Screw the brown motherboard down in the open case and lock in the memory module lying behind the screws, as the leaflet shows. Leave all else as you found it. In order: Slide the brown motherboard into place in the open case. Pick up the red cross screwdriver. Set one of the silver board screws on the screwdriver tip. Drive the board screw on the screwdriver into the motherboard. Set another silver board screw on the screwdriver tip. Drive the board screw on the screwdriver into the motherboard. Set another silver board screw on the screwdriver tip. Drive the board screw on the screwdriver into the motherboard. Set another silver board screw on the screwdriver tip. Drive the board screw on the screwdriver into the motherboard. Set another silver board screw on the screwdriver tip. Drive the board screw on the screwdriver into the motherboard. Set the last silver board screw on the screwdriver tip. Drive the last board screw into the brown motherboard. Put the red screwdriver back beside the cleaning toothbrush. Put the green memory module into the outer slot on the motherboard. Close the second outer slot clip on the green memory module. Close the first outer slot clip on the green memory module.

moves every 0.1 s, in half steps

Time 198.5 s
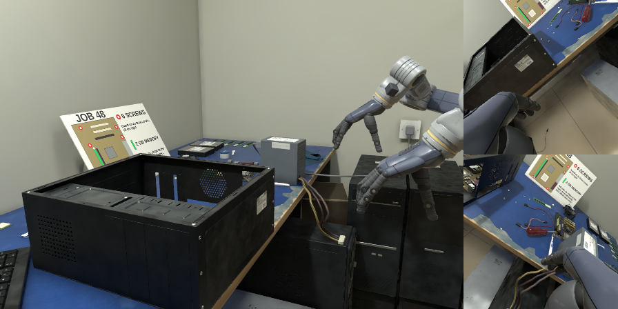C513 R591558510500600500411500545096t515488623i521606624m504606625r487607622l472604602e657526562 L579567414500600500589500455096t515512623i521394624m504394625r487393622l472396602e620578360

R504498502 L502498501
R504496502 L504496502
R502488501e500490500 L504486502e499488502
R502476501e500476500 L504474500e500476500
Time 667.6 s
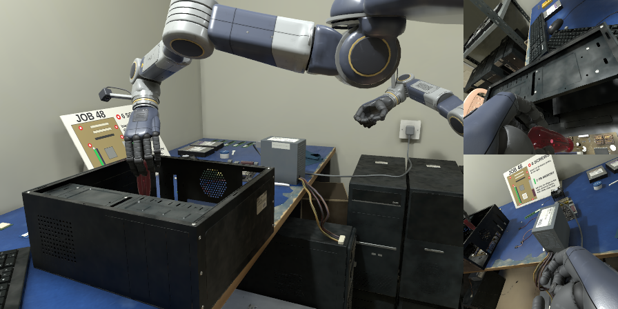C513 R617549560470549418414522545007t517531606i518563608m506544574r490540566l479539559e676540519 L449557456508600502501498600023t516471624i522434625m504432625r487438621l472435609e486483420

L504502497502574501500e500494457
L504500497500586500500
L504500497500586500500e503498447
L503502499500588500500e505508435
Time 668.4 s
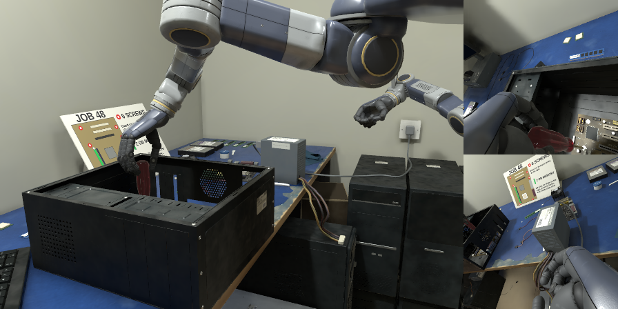C513 R617549560470549418414522545007t517531606i518563608m506544574r490540566l479539559e676540519 L450557456505600493596497527023t516471624i522434625m504432625r487438621l472435609e490480394

L505502496502586501500e530494430
L505500496500586500500
L502500496500586500500
L502502496501578498500e529506449
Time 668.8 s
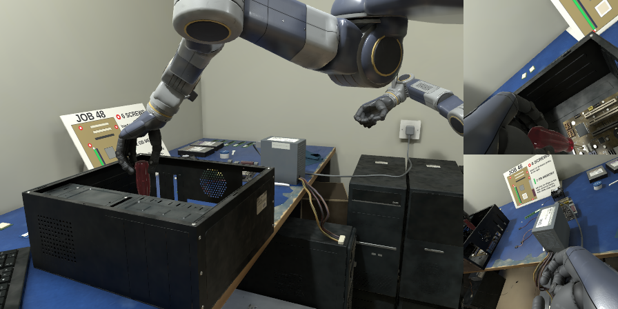C513 R617549560470549418414522545007t517531606i518563608m506544574r490540566l479539559e676540519 L450557456499600491592497462023t516471624i522434625m504432625r487438621l472435609e497480378

L502502496501572498500e523492469
L500500496500568500500
L500500496502562501500
L500500496503560499500
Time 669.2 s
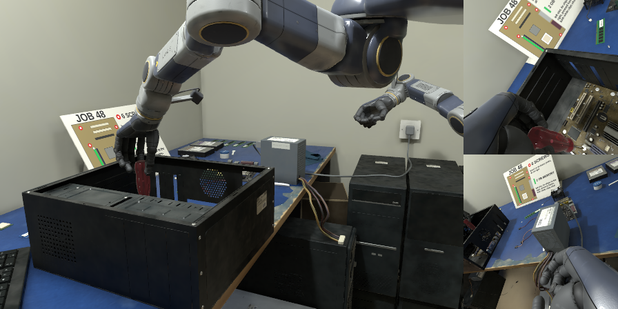C513 R617549560470549418414522545007t517531606i518563608m506544574r490540566l479539559e676540519 L450557456495600493561497421023t516471624i522434625m504433625r487438621l472435609e501482371

L501500494500566500500
L500500496500570500500e492570498
Re497498501 L500500496500574500500
L502502496499582502500e478554529
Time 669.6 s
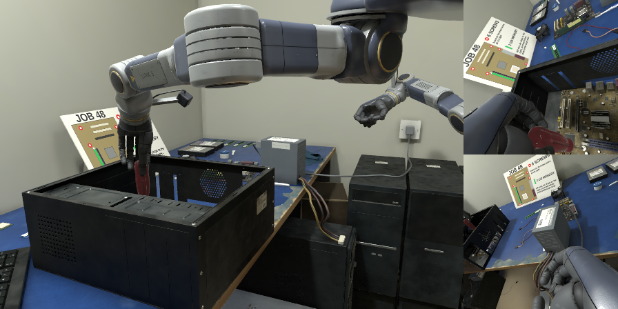C513 R617548560470549418414522545007t517531606i518563608m506544574r490540566l479539559e676539519 L450557455493600497513498401023t516471624i522434625m504433625r487438621l472435609e501497369

L504500497499586502500
L501500498499588502500e461520561
L499502497499588502500
L499500497497588501500
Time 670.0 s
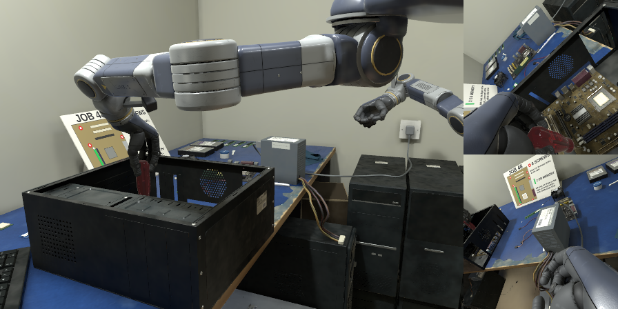C513 R617549560470549418414522545007t517531606i518563608m506544574r490540566l479539559e676540519 L450557455491600503449498414023t516471624i522434625m504433625r487438621l472435609e493503381

L499500497497588501500e462492591
L499502497497588501500
L499500497497586501500
L499500497496586503500e479480597
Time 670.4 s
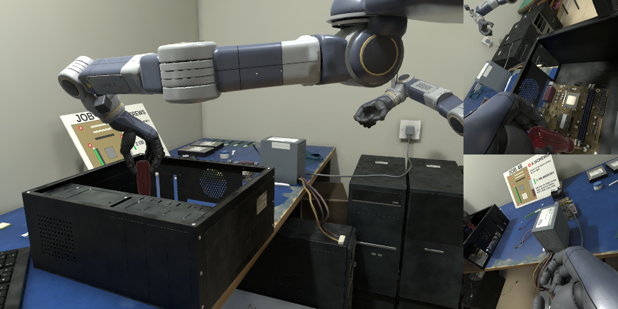C513 R617549560470549418414522545007t517531606i518563608m506544574r490540566l479539559e676540519 L450557455495600507407498464023t516471624i522434625m504433625r487438621l472435609e486502401

L501500498498574504500
L501500498499540502500
L499500497497512501500
hold
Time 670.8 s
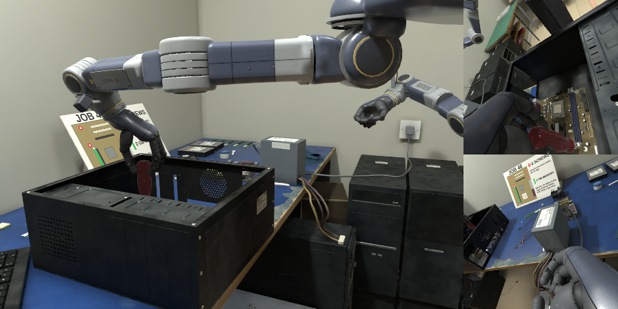C513 R617549560470549418414522545007t517531606i518563608m506544574r490540566l479539559e676540519 L450557455498600509400498498023t516471624i522434625m504432625r487438621l472435609e485500410

hold
hold
hold
Le503518504
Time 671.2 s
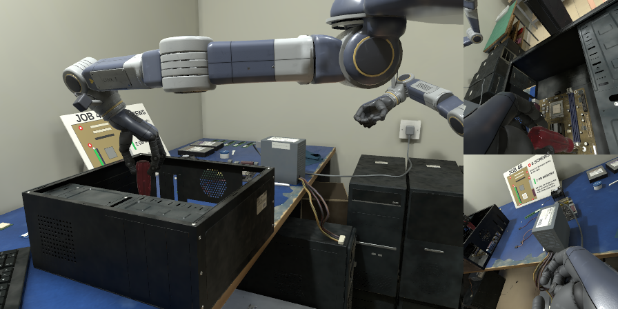C513 R617549560470549418414522545007t517531606i518563608m506544574r490540566l479539559e676540519 L450557455497600508400497498023t516471624i522434625m504433625r487438621l472435609e485500411

hold
L502494496
L502486496500494500500
L503478499500460500500e502484465
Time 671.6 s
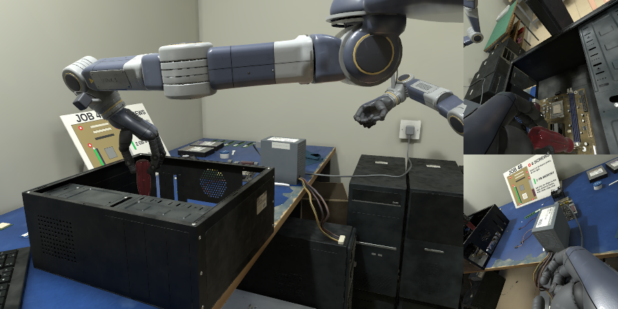C513 R617549560470549418414522545007t517531606i518563608m506544574r490540566l479539559e676539519 L449556455497600508400497496023t516471624i522434625m504433625r487438621l472435609e485501410

L504474500499422502500e510492424
L505472496500402500500e520504402
L506474497503398499500
L505484498503398499500
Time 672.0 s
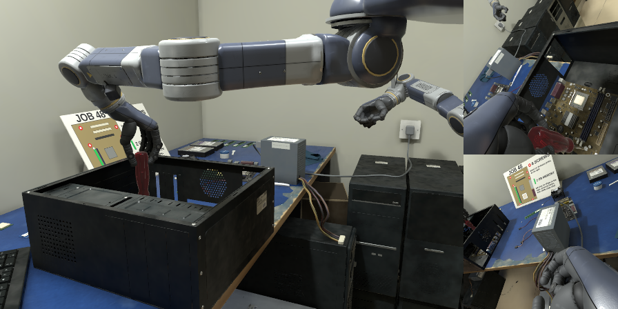C513 R617548559470549418414522545007t517531606i518563608m506544574r490540566l479539559e676540519 L450552455493600503424497435023t516471624i522434625m504433625r487438621l472435609e489501390

L504492502502396501500
L504496502502396501500e545500418
L504496502502398501500
L504496502502406501500e533464450
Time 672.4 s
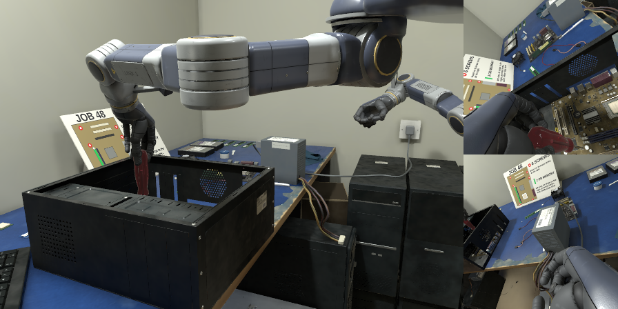C513 R617549560470549418414522545007t517531606i518563608m506544574r490540566l479539559e676540519 L450551455492600496492496400023t516471624i522434625m504433625r487438621l472435609e499501372

L504498502504414502500
L502498501502420501500e515440483
L502496501503426499500
L502498501502430501500
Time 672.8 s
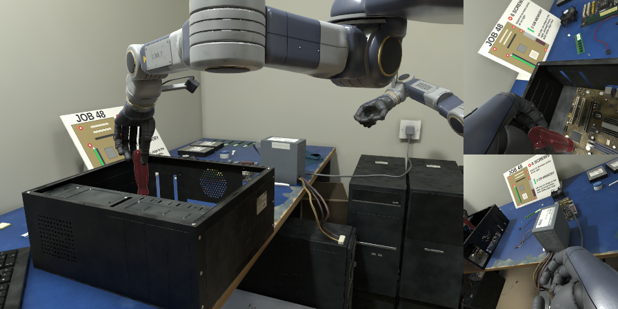C513 R617548560470549418414522545007t517531606i518563608m506544574r490540566l479539559e676540519 L450551455495600493552497415023t516471624i522434625m504433625r487438621l472435609e502489368

L504498502502428501500
L502498501503424499500
L500498500501420498500
L500498500500412500500
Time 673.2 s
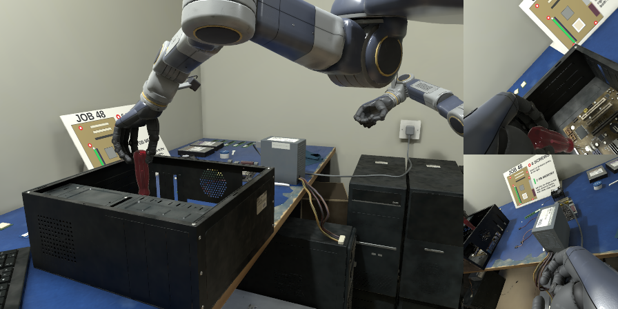C513 R617549560470549418414522545007t517531606i518563608m506544574r490540566l479539559e676540519 L450551456500600492590497456023t516471624i522434625m504433625r487438621l472435609e499480375

L500498500500404500500
L500498500500398500500e457494591
L498498499500396500500
L499498497500398500500
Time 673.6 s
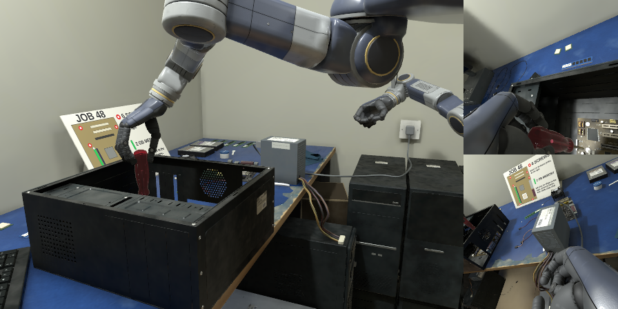C513 R617549560470549418414522545007t517531606i518563608m506544574r490540566l479539559e676540519 L450551456504600494598497520023t516471624i522434625m504433625r487438621l472435609e491479392

L501500498499398497500e473520587
L504500497499398497500
L504502497499398497500e487512581
L504510497501398498500e494496580
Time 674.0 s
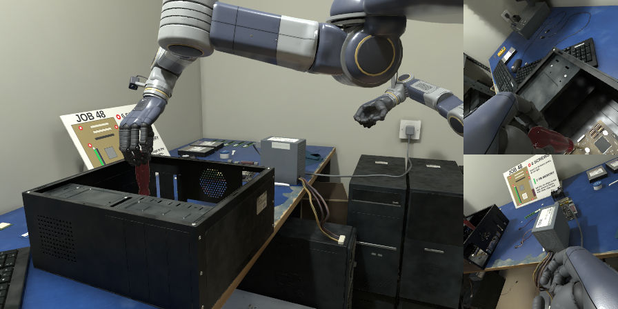C513 R617549560470549418414522545007t517531606i518563608m506544574r490540566l479539559e676540519 L449551456508600499547497588023t516471624i522434625m504433625r487438621l472435609e486483409

L502512496500402500500e500492574
L502514496500438500500e499502549
L503514499500478500500e500510518
L504512497e498510508
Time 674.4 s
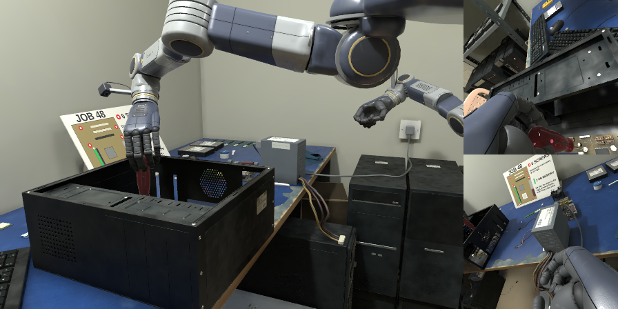C513 R617549560470549418414522545007t517531606i518563608m506544574r490540566l479539559e676540519 L449555456507600503501497600023t516471624i522434625m504433625r487438621l472435609e486483419

L502508496e499506506
hold
hold
hold
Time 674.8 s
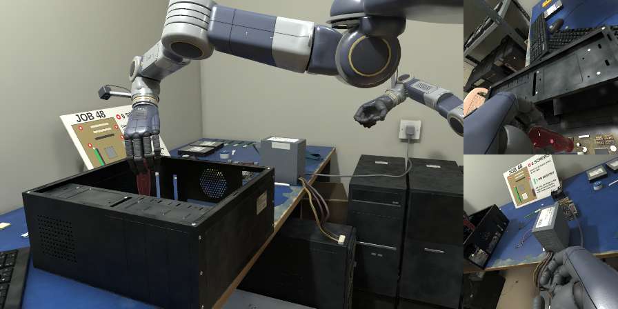C513 R617549560470549418414522545007t517531606i518563608m506544574r490540566l479539559e676540519 L449556456507600503501497600023t516471624i522434625m504433625r487438621l472435609e486483419

L503500499
L504502497t503463483i498523491m501517492
L504502497
L504502497
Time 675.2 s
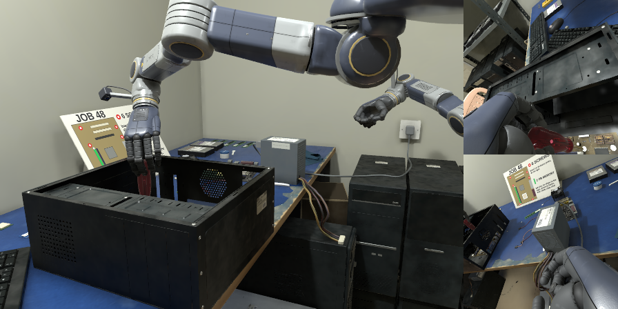C513 R617549560470549418414522545007t517531606i518563608m506544574r490540566l479539559e676540519 L449557456507600503501497600023t516471624i520434625m505433625r487438621l472435609e486484419

L503502499
L501502498
hold
hold
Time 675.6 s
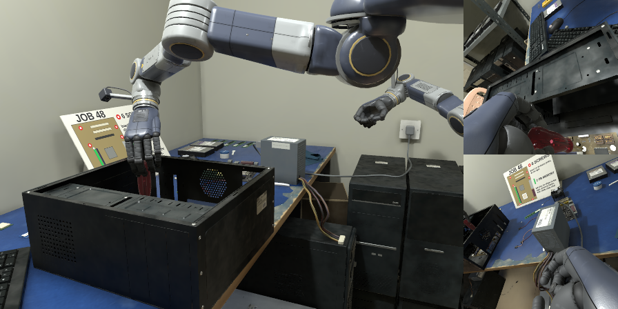C513 R617549560470549418414522545007t517531606i518563608m506544574r490540566l479539559e676540519 L449557456507600503501497600023t515471624i520434625m505433625r487438621l472435609e486484419

L503496499
L503492499
L501492498
L499494497
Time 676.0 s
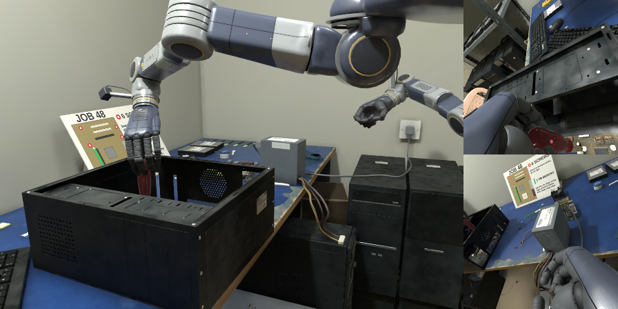C513 R617549560470549418414522545007t517531606i518563608m506544574r490540566l479539559e676540519 L449556456508600503501497600023t515471624i520434625m505433625r487438621l472435609e486484419

hold
L501498498
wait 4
L504500497
L504502497
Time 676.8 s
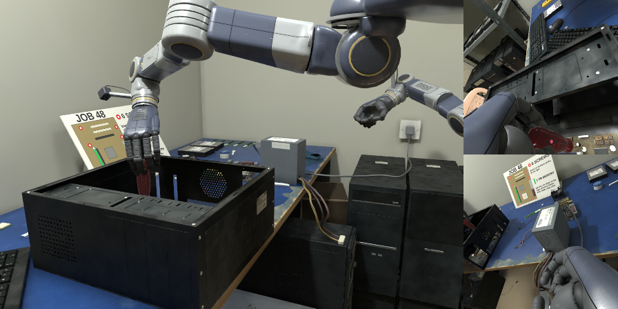C513 R617549560470549418414522545007t517531606i518563608m506544574r490540566l479539559e676540519 L449557456507600503501497600023t515471624i520434625m505433625r487438621l472435609e486484419

L502502496
L501502498
L501502498
hold
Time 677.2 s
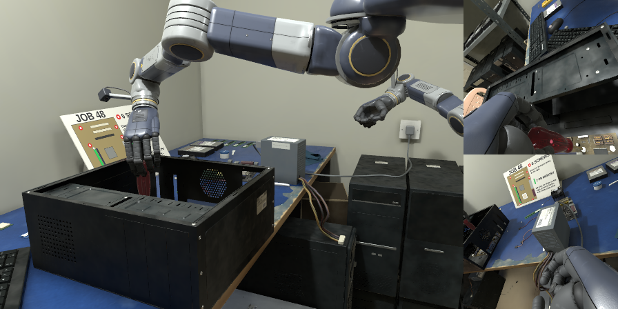C513 R617549560470549418414522545007t517531606i518563608m506544574r490540566l479539559e676540519 L449557456507600503501497600023t515471624i520434625m505433625r487438621l472435609e486484419

hold
L503502499500538500500
L504502500502574501500
L505502498502586501500e503488452
